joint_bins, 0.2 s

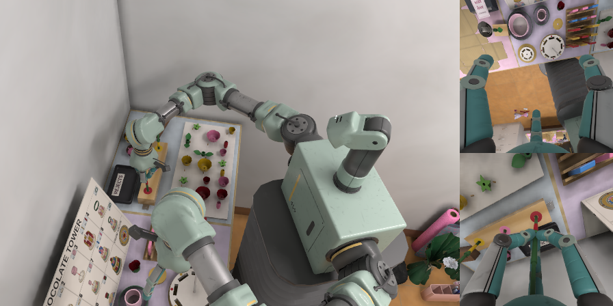R joints 66 60 -73 98 111 -106 54, 478 -381 131, 0 0 -100, 96 28 0, 3, tips 0 -10 146, 6 4 145, -10 3 146. L joints 123 26 -94 96 -100 120 -60, 446 99 459, 0 0 -100, 0 -100 0, 142, tips 0 82 147, 71 -41 147, -71 -41 147. Torso joints 437. Base. Camera 506 425 1291, -23 -58 -78, -96 24 11

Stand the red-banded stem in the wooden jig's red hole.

128 128 128 128 128 128 128 0 128 128 128 130 128 129 127 128 129 128 128 128 128 128 128 128 255 128 128 128 128 128 128 128 128 128 128 128 128 128
